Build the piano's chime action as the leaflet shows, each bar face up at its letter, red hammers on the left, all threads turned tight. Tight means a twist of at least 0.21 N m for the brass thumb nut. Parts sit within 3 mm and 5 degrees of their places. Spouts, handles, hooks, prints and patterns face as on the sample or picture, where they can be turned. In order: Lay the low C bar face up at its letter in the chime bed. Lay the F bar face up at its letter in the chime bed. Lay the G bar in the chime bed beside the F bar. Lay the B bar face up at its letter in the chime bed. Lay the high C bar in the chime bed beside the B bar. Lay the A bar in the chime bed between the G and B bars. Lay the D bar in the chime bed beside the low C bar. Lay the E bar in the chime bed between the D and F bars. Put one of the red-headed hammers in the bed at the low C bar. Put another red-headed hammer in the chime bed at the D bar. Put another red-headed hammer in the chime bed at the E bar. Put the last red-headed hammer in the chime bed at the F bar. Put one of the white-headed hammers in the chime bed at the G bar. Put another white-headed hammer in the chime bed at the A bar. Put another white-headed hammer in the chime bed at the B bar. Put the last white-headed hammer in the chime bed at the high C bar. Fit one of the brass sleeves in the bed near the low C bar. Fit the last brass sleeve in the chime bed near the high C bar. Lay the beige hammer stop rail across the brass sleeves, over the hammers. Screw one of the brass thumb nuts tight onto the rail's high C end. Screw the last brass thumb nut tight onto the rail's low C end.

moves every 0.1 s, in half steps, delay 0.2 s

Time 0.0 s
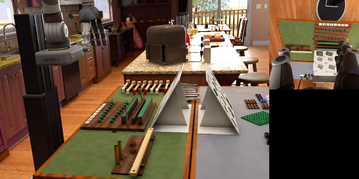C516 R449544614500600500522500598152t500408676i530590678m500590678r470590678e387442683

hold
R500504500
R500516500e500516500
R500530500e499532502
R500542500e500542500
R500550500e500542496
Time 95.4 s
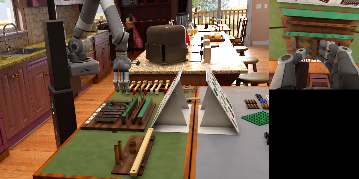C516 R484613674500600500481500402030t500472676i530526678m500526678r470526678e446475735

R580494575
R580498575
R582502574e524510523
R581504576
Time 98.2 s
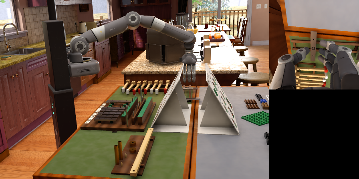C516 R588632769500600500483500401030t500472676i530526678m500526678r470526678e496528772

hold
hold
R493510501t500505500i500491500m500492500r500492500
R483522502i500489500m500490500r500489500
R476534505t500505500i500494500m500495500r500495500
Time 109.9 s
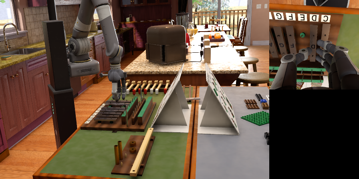C516 R469631694500600499523501597013t500481676i530518678m500517678r470517678e439474728

R556436527496534500500
R559452529496536500500
R558464528494536499500
R559472526494536499500
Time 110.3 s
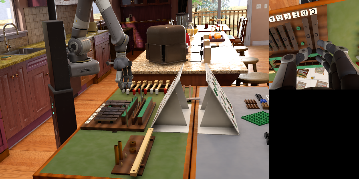C516 R479618699500600496542504591013t500481676i530518678m500517678r470517678e433470738

R559478526495536497500
R557482525495536497500
R553484523493536496500
R553488523494536494500
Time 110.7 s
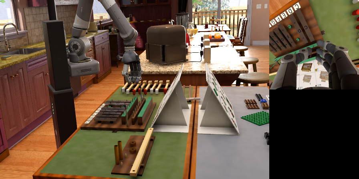C516 R492612704500600491565507575013t500481676i530518678m500517678r470517678e434469743

R553490523494536494500
R553492521494536494500
R553494521494536494500
R553496521494536494500
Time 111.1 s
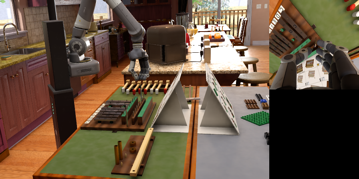C516 R505609710500599485586507551013t500481676i530518678m500517678r470517678e441471748

R552498518495534493500
R550500517495534493500
R548500516493536492500
R550502517493536492500
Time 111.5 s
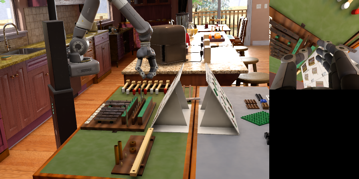C516 R516609714500598481597505526013t500481676i530518678m500517678r470517678e448474752

R548504516493534492500
R548504513493534492500
R546504512494534490500e531520518
R546506512494534490500
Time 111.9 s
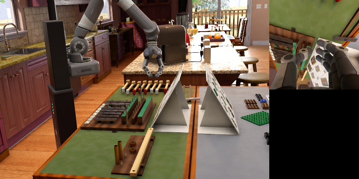C516 R526609717500597477600501502013t500481676i530518678m500517678r470517678e454477756

R545508509494534490500
R547508510494534490500
R545510509494534490500
R542510510493534487500
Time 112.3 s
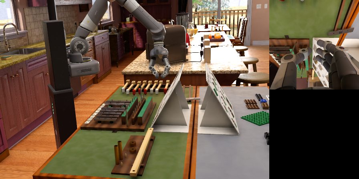C516 R536611719500596473597493476013t500481676i530518678m500517678r470517678e461482761

R543512508493534487500
R543512508493534487500
R543514506493532487500
R542514503493532487500
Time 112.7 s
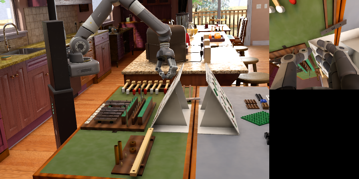C516 R547614721500595467584482449013t500481676i530518678m500517678r470517678e470491768

R539514504493534487500
R540516502493534487500
R540518502494532485500
R538520501494532485500
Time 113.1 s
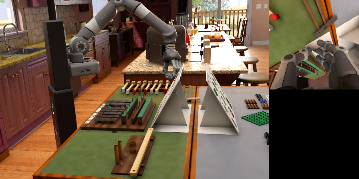C516 R555616721500593463568473432013t500481676i530518678m500517678r470517678e476497773

R537522500494532485500
R538524498493532484500
R536526497493532484500
R536528497494532483500
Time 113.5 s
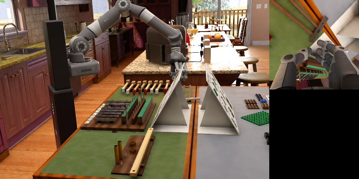C516 R564621721500591459546464419013t500481676i530518678m500517678r470517678e482507777

R536530497494532483500
R534536496494530483500
R531542494495528484500
R526546494496524486500
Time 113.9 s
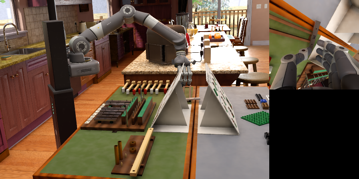C516 R572627721500589455520456413013t500481676i530518678m500517678r470517678e488518781

R519542495497516489500
R508530498498508495500
R502516501
hold
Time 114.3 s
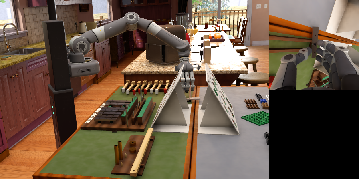C516 R577637720500588452501452412013t500481676i530518678m500517678r470517678e494531783

R500502500
hold
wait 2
R499508493
R501516487
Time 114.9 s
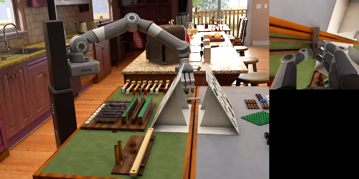C516 R577638720500588452501452412013t500481676i530518678m500517678r470517678e494532782

R499524481
R500526479
R500526479498500499500
R500524479
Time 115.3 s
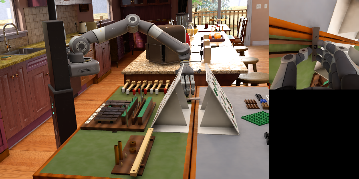C516 R577643716500588452501452412013t500481676i530518678m500517678r470517678e496535780

R501518487
R501510494
R500504500503500499500
R500500504504500500500
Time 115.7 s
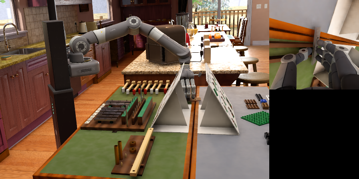C516 R577647713500588452501452412013t500481675i530518678m500517678r470517678e497538779

R500498509507500499500t500499501
R500498516509500500500
R500496521512500500500
R499496522513500501500
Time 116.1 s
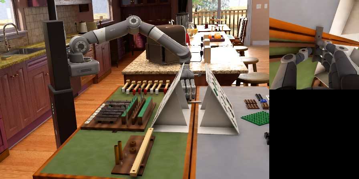C516 R577647714501590455501455410014t500480676i530518678m500517678r470517678e497536778

R499496522516500500500
R501496523516500500500
R498498524515500502500
R500498525513500501500
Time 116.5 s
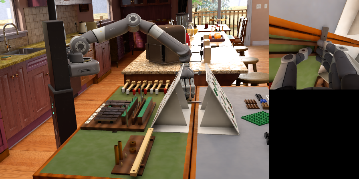C516 R577646720501594465501465406014t500480676i530518678m500517678r470517678e496532775

R501498519512500500500
R499498511509500500500
R499498506
hold
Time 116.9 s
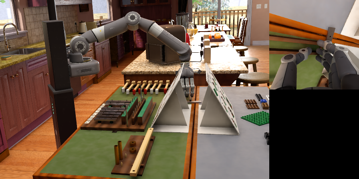C516 R577646724500596474501474404014t500480676i530518678m500517678r470517678e496529771

hold
hold
R507494492503500499500t500497500i500504500m500504500r500504500
R514486487505500498500t500492500i500508500m500508500r500508500
R522478478510502499500
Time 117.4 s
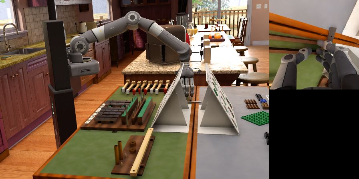C516 R577646725500597475501475403014t500480676i530518678m500517678r470517678e496529770

R527474472513502501500m500505500r500505500
R527476465516502500500
R527480460518502501500
R522484457521502500500
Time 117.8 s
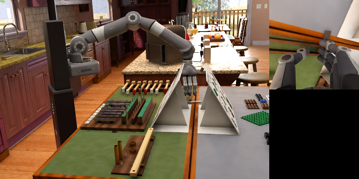C516 R581641721500598481500481402028t500473676i530525678m500525678r470525678e497529763

R516490456519502499500
R511494465514502499500
R506496478510500499500
hold
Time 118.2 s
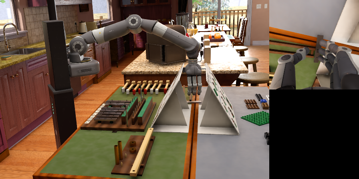C516 R586638712500600495499495400030t500472676i530525678m500525678r470525678e500533748

R501498498503500499500
R500500500
hold
hold
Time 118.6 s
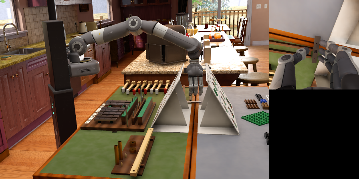C516 R587637709500600500499500400030t500472676i530525678m500525678r470525678e500535743

hold
R500506496500502500500t500505500i500496500m500496500r500496500
R499516490500504500500t500506500i500495500m500490500r500495500
R498524487500506500500t500506500i500495500m500495500r500495500
R498526487500506500500t500506500i500495500m500495500r500495500
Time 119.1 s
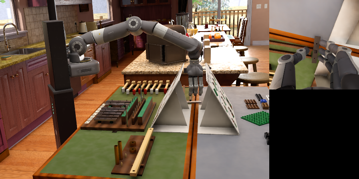C516 R587638708500600500498500400026t500474676i530524678m500524678r470524678e500537743

R500526488t500505500i500495500m500497500r500495500
R500526491500502500500t500502499i500499500m500499500r500499500
R498526495500502500500t500507498i500497499m500496499r500497499
R499520497t500503499m500499500r500499500
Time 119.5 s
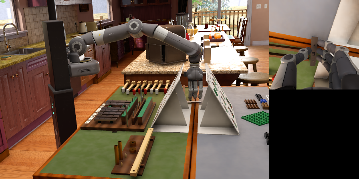C516 R586644706500600500494500400013t500480676i530518678m500517678r470518678e501541741

R501514498t500507498i500496499m500496499r500496499
R501510498t500510496i500494498m500495498r500494498
Rt500498501i500500501m500501500r500499500
R498502499t500494502m500502501
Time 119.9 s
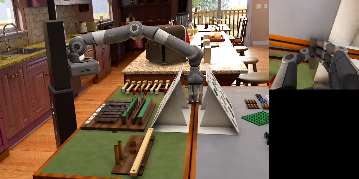C516 R586648705500600500494500400007t500484675i530516677m500515678r470516678e501543740

Rt500491503
Rt500492503
R499504502t500499503i500496500m500497501r500497501
Rt500502502i500495500m500495500r500496501
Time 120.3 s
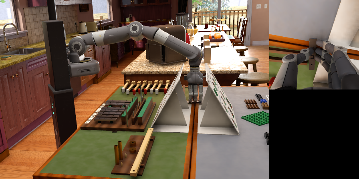C516 R586648705500600500493500400007t500485674i530515678m500515678r470515678e501543740

Rt500503501i500494500m500495500r500495500
Rt500505500i500494500m500494500r500494500
Rt500501500i500499500m500499500r500499500
Rt500504498i500498499m500498499r500497499
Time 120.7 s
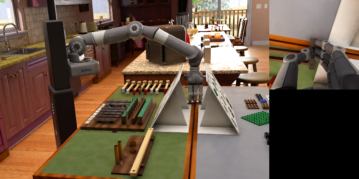C516 R586648705500600501494501400002t500486676i530511678m500511678r470511678e501543740

R500506500t500504498r500497498
R500504500t500505498i500499499
R499502502i500499499m500498499r500497498
R499498502t500505498i500499499
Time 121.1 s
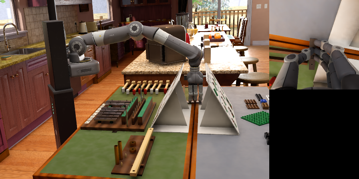C516 R586648705500600500494500400000t500489675i530508678m500509678r470510678e501543740

R500492500t500502499i500501500m500499499r500499499
R500480500t500503499i500499500m500497499r500499500
R498472499t500504499r500499500
R500474500t500504498m500496499r500498500
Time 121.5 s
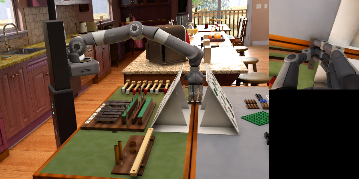C516 R586647705500600500494500400000t500490675i530507677m500510678r470508677e501542740

R500482500t500505498m500495499
R500492500t500506497i500498499m500495498r500498499
Rt500507497m500494498r500498499
Rt500501500i500501501m500497499r500501501
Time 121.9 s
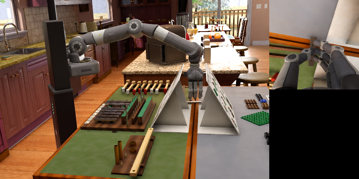C516 R586642705500600500494500400000t500491675i530506677m500510678r470506677e500539741

Rt500499500i500502501m500498499r500502501
Ri500502501
R499504502500502500500t500498500i500504501m500500499r500504501
R499510502t500495501i500507501m500504500r500507501
R499516502500502500500t500492501i500509501m500506500r500509501
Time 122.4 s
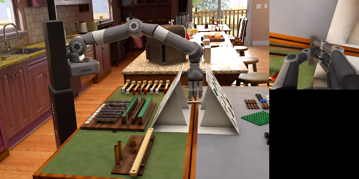C516 R586642705500600500493500400000t500489675i530507677m500510678r470507677e500539741

R502520501500504500500
R502520501500504500500i500504500
R500518500500504500500
R500514500
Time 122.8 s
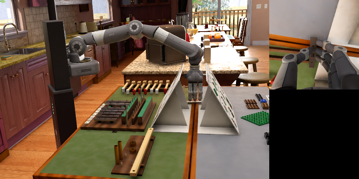C516 R586646705500600500491500400011t500482676i530516678m500516678r470516678e501542741

R500510500498502499500
hold
hold
hold
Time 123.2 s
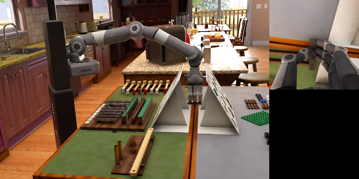C516 R586649705500600500489500401011t500482676i530516678m500516678r470516678e501543741

Rt500505500i500495500m500495500r500494500
hold
Rt500505500i500495500m500495500r500494500
Rt500505500i500495500m500495500r500494500
Rt500501500i500495500m500495500
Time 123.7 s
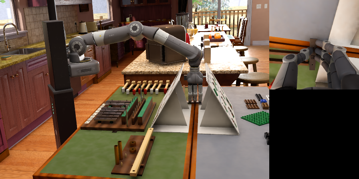C516 R586648705500600500489500401004t500485676i530512678m500512678r470512679e501543741

Rt500504498i500498499m500499499r500497498
R499504502t500509496i500496498m500497498r500495497
Rt500515493i500494496m500494496r500493496
Rt500516493i500493496r500492496
hold
